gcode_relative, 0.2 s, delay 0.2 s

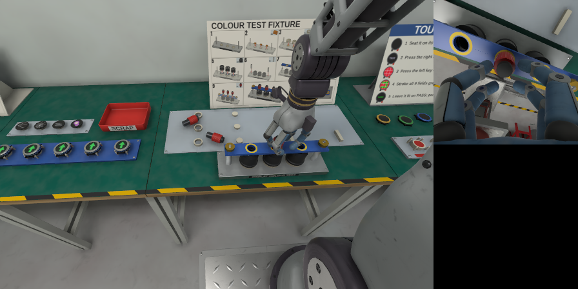R 632 -25 120, 0 -1 -100, 37 -93 1, 36, tips 18 -26 147, 18 26 147, -18 19 145, -18 -19 145. Base. Head -4 51. Camera 298 185 546, 63 -4 -78, -7 -100 0

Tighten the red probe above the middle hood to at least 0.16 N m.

G91 G1 X7.1 Y-4.0 Z-0.1 A0.1 B0.0 C26.0 S34.4
M100 (middle) 0.0 0.9 -0.3
